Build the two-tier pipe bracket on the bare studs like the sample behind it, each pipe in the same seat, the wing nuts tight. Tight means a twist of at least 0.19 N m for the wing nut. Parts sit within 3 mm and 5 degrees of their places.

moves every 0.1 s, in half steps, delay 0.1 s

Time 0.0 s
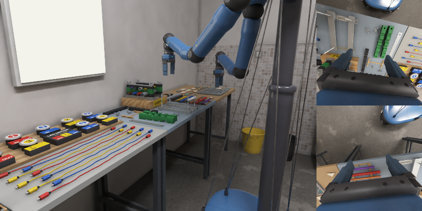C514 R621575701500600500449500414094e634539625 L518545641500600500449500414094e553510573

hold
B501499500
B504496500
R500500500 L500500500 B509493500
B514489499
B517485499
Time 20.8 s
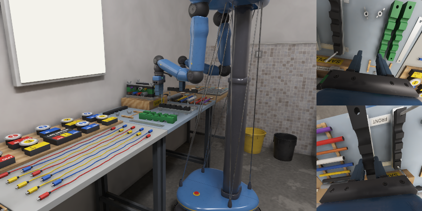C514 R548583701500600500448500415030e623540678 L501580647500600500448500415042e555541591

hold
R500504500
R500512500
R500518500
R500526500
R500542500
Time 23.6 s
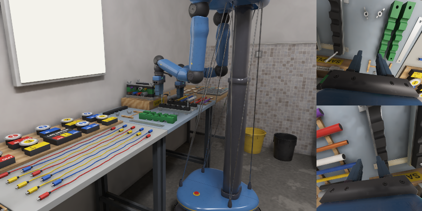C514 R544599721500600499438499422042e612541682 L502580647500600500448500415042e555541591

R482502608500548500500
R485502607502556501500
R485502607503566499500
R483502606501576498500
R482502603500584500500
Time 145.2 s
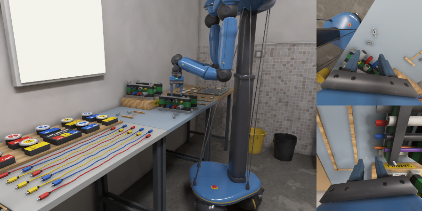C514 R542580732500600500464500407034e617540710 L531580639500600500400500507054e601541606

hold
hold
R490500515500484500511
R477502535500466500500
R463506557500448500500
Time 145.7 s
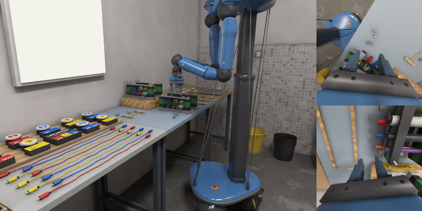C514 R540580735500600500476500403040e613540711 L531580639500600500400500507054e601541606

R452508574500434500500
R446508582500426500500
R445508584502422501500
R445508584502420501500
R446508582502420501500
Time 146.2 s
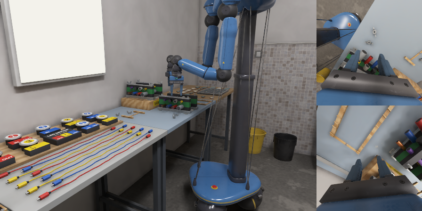C514 R525583757500600499544499410045e594540720 L531580639500600500400500507054e601541606

R446506582502424501500
R445506584502430501500
R444508586502450501500
R445508584502472501500
R446508582502488501500
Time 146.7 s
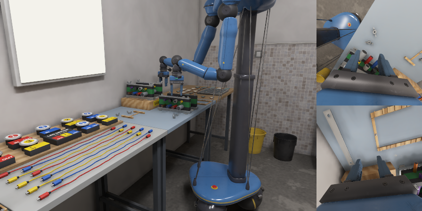C514 R510585780500600499584500445045e575533735 L531580639500600500400500507054e601541606

R446508582
R445506579
R449506575
R460504558
R473502538
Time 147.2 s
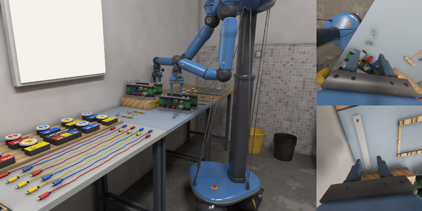C514 R496587801500600499585500447045e558519751 L531580639500600500400500507054e601541606

R486502518
R497500505
hold
hold
hold
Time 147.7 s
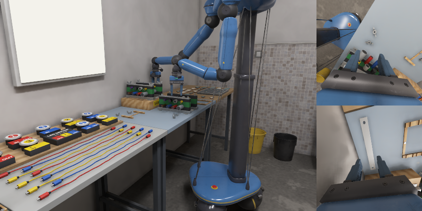C514 R495587804500600500584500447045e556516753 L531580639500600500400500507054e601541606

hold
R498502499
hold
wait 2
R500504500 L500504500
R500514500e499514502 L500514500e500516500
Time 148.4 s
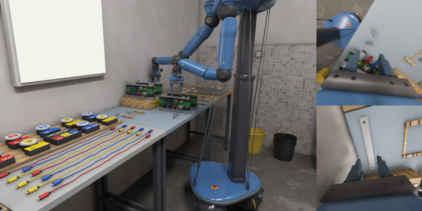C514 R495588803500600500584500446045e556516753 L531580639500600500400500507054e601541606

R500530500e500532500 L500530500e500532500
R500544500e499540502 L500542500e500540500
R499548502e496538503 L500548500e503540499
R500546500e497538501 L500546500e503540499
R500540500e500540500 L500540500e500540500
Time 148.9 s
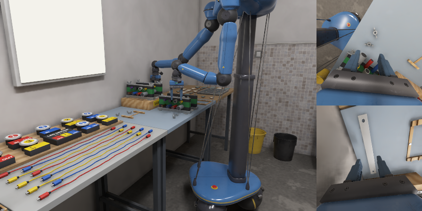C514 R495598804500600500584500446045e555525754 L531591639500600500400500507054e602551606

R500538500e500540500 L500538500e500540500
R500536500e500540500 L500538500e500540500
R500538500e500540500 L500538500e500540500
R500538500e500540500 L500538500e500540500
R500530500e501542498 L500530500e499540502
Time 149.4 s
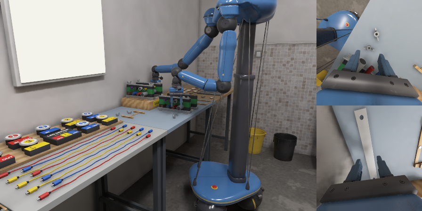C514 R495610803500600500584500446045e555536754 L531602639500600500400500507054e602562606

R500516500e501534498 L500516500e497530501
hold
hold
hold
hold
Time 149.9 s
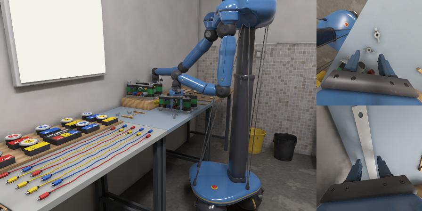C514 R494613804500600500584500446045e556541753 L531605639500600500400500507054e601566606

R500502500
R502508501
R504516502
R504520502
R502518501
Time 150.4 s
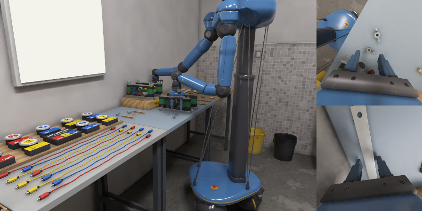C514 R495616804500600500584500447045e555540754 L531605639500600500400500507054e601566606

R500510500
hold
hold
R501498498501500498460
R501500498501500498460
R500500500500500500460
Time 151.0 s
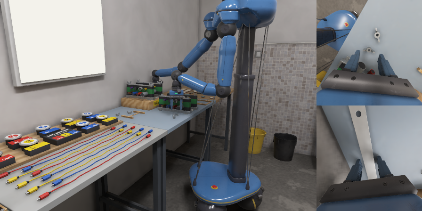C514 R495617804500600500584500446045e555540754 L531605639500600500400500507054e601566606

hold
R500498500500500500466
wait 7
R500498500
hold
hold
R500492500 L501496498
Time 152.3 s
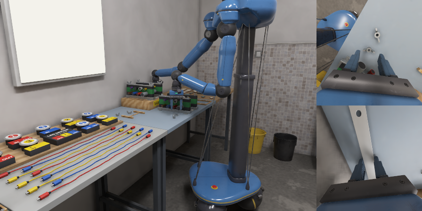C514 R495617804500600500584500446029e555540754 L531605639500600500400500507054e601566606

R500482500e499484502 L501484498e500484500
R500468500e499466502 L500470500e500468500
R500452500e500458500 L502456501e500458500
R503442499e504462497 L503448499e497458501
R503444499e503462499 L501450498e497458501
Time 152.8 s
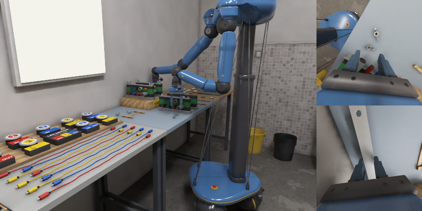C514 R495607804500600500584500446029e555532754 L531595639500600500400500507054e601558606

R500456500e500458500 L500458500e500460500
R500460500e499458502 L500460500e500460500
R500456500e500460500 L500458500e500460500
R500456500e500460500 L501460498e500460500
R501460498e499460502 L501462498e501460498
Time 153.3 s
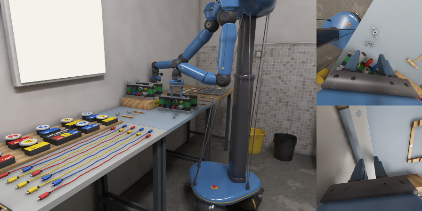C514 R495596804501600500584500446029e555521754 L531584639500600500400500507054e601547606

R501468498e498456504 L503472499e503460499
Re496468503 L502486501e504474497
hold
R500498500
hold
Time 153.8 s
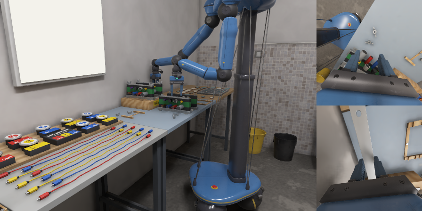C514 R495592804500600500584500446029e555514754 L531580639500600500400500507054e601541606

hold
R507482486500494500500 L501498498
R516466470500488500500
R525450452500480500500
R533440436500474500500
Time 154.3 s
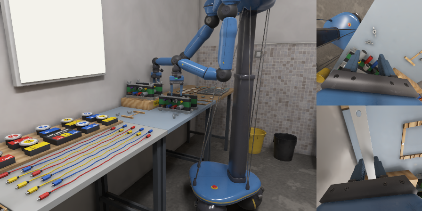C514 R498586798500600500589500454029e560522748 L531580639500600500400500507054e601541606

R541450422498468499500
R545470413498462499500
R547486410498460499500
R546496407498458499500
R547500405498458499500
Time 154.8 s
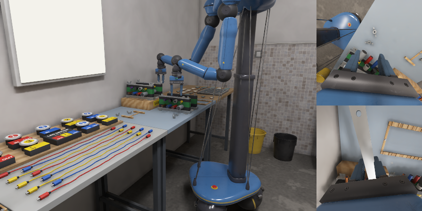C514 R510578775500600500599500488029e576534732 L531580639500600500400500507054e601541606

R549500406498458499500
R549502406500460500500
R547502405500460500500
R547502405498458499500
R546502407498458499500
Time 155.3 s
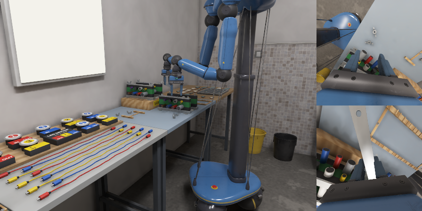C514 R523579749500600500596500527029e594540718 L531580639500600500400500507054e601541606

R546504407498460499500
R548502408498460499500
R549502406498458499500
R547502405500458500500
R546504407500460500500
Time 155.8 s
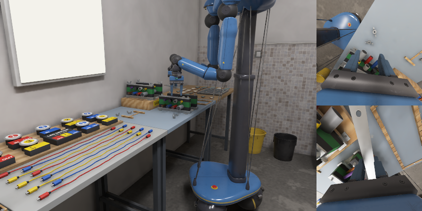C514 R536580723500600501578499562029e613541712 L531580639500600500400500507054e601541606

R546504407498460499500
R543506414498462499500
R537508425497466501500
R528516447498476499500
R517520468498486499500
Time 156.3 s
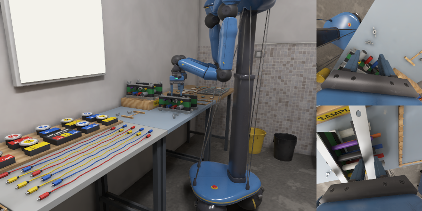C514 R547582703500600501554499584029e624539717 L531580639500600500400500507054e601541606

R506514485
hold
hold
R500498500
hold
R500504500
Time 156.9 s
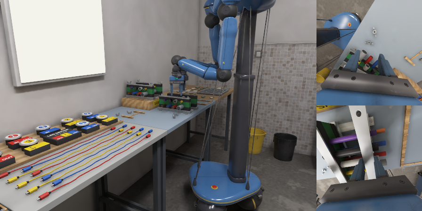C514 R548584701500600500552500585029e625539718 L531580639500600500400500507054e601541606

R499510502
R499516502
R500520500
R501520498
R501518498502500501510
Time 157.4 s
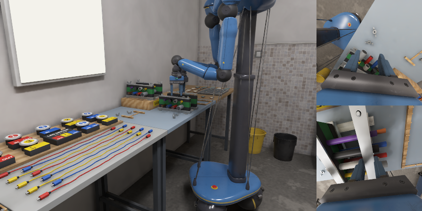C514 R548589701501600500552500585029e625538718 L531580639500600500400500507054e601541606

R500510500500500500505
hold
R502500501500500500500
hold
hold
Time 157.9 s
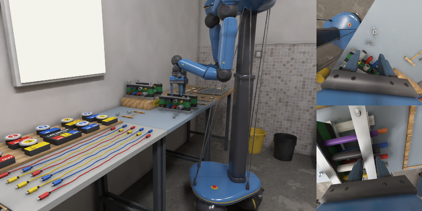C514 R548590701500600500552500585034e625538718 L531580639500600500400500507054e601541606

hold
hold
hold
R499476502 L500518500
R497456510 L500538500
R486462544 L501562498
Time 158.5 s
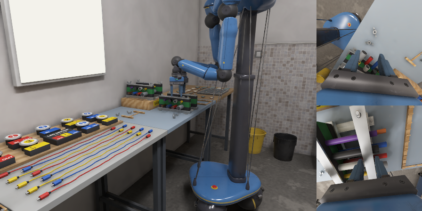C514 R547586702500600500552500585034e625538718 L531584639500600500400500507054e602541606

R477476583 L501578498
R478486602 L501586498
R482494608 L500582500
R489496612502508501500 L500564500
R497496614502520501500 L500542500
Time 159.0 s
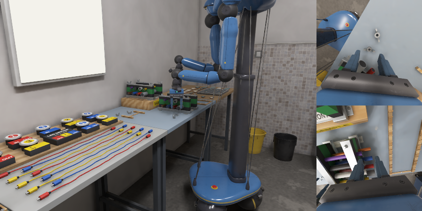C514 R542582728500600499555501584034e618540710 L531606639501600500400501507054e603541605

R507496612501538498500 L501520498
R516496612501554498500
R524496610503562499500
R529496608503564499500
R537496605503562499500
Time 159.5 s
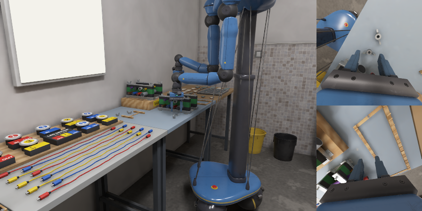C514 R547580758500600499587501549034e608541711 L532608639500600500400500507054e603541605

R542498596501556498500
R535498575501544498500
R526498550503530499500
R514500525503516499500
R505498507 L500500500
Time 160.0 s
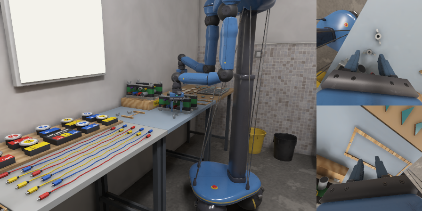C514 R555580776500600500599500515034e603541715 L532608639500600500400500507054e603541605

R502498501
R500500500500500500500
L500502500
L500514500
L500526500
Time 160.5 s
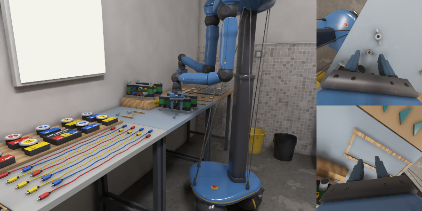C514 R555580776500600500599500515034e603541715 L531610639500600500400500507054e603541605

L500532500500502500500
L499530502
L499518502
L500504500
hold
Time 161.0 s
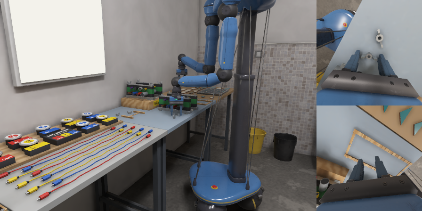C514 R555580776500600500599500515034e603541715 L531615639500600500400500508054e602541605

L500498500500500500460
L500500500500500500460
L500500500500500500460
L500500500500500500460
L500500500500500500490
L500498500500500500490
L500498500500500500490
hold
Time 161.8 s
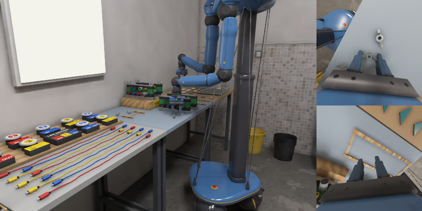C514 R555580776500600500599500515034e603541715 L531615639500600500400500508041e602541605

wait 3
L500482500
L501458503
L499432511
L499416520
L498410535
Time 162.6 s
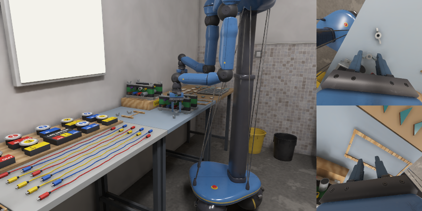C514 R555580776500600500599500515034e603541715 L531604641500600500400500508041e603541605

L495412552
L492422568
L492436579
L493458591500498500500
L491478599500494500500
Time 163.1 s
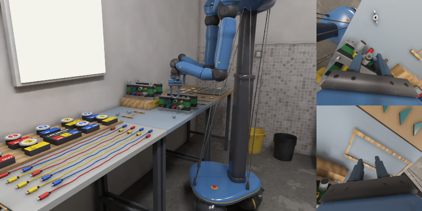C514 R555580776500600500599500515034e603541715 L529583658500600500400500508041e592540613

L489486603500482500500
L491490604502468501500
L491492604502456501500
L491492604503450499500
L489490603503448499500
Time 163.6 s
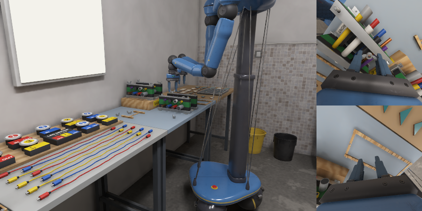C514 R555580776500600500599500515034e603541715 L527580686500600499402500480041e579534631

L490492601502448501500
L491498595500450500500
L492504584500456500500
L494512560502468501500
L498518535502482501500
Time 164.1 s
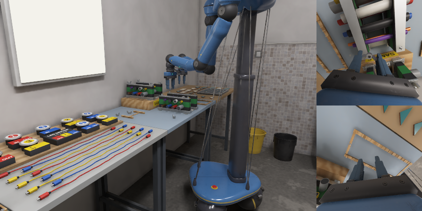C514 R555580776500600500599500515034e603541715 L524580712500600499420499440041e571524649

L498514512502492501500
hold
hold
hold
hold
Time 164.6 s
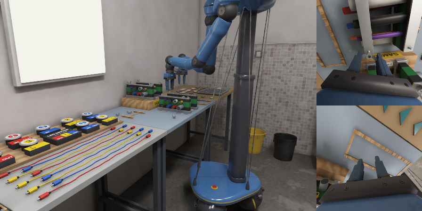C514 R555580776500600500599500515034e603541715 L524582715500600500424500435041e570523650

hold
L502502501
L502506501
L500506500
L500506500
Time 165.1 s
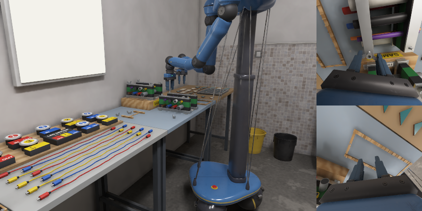C514 R555580776500600500599500515034e603541715 L524584715500600500424500435041e570523650

L500508500
L500508500
L501508498
L501508498
L500506500
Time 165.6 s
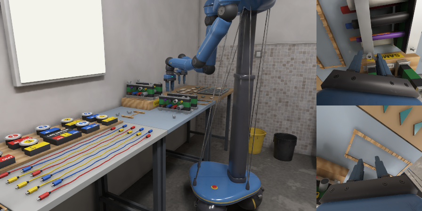C514 R555580776500600500599500515034e603541715 L524586715500600500424500435041e570523650

hold
hold
L500498500500500500510
L500498500500500500508
hold
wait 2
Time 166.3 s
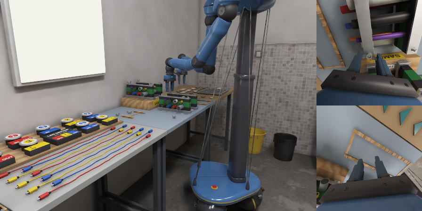C514 R555580776500600500599500515034e603541715 L524586715500600500424500435049e570523650

hold
L499498502
L488494514
L479490527
L488492536
L505496541
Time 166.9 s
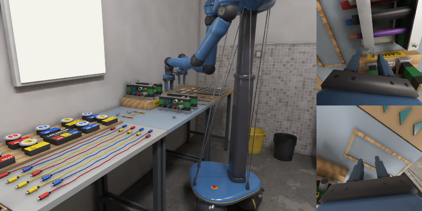C514 R555580776500600500599500515034e603541715 L521585719500600500424500435049e567518655

L526498541
L539498534
L529500518
hold
hold
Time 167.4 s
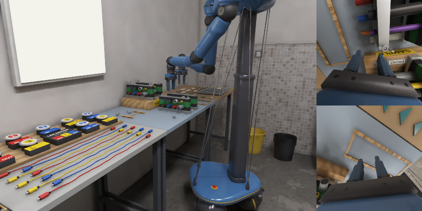C514 R555580776500600500599500515034e603541715 L527585727500600500424499435049e569515660

hold
hold
hold
hold
hold
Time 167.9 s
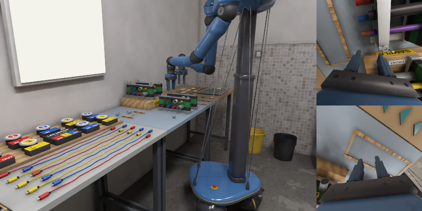C514 R555580776500600500599500515034e603541715 L527585727500600500424500435049e569515660

hold
L503500499
hold
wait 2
L499498497 B500500499
L495498493500498500500 B500500496
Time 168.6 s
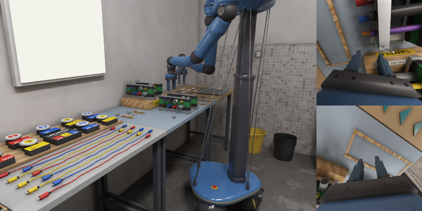C514 R555580776500600500599500515034e603541715 L528585727500600500424500435049e569516659

L490500488500496500500 B500500492
L489500483500496500500 B500500488
L486500479500494500500 B500500485
L484500478500492500500 B500500483
L482500475500492500500 B500500481
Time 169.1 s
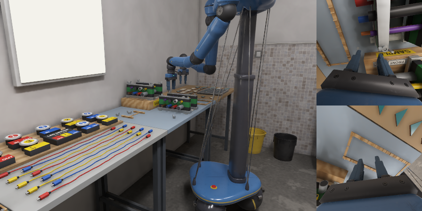C514 R560580779500600500599500511034e606541716 L527585727500600500424500435049e568518659

L481500472500492500500 B500500479
L481498472500492500500 B500500479
L483500473500492500500 B500500480
L483500476500492500500 B500500482
L486498479500494500500 B500500484
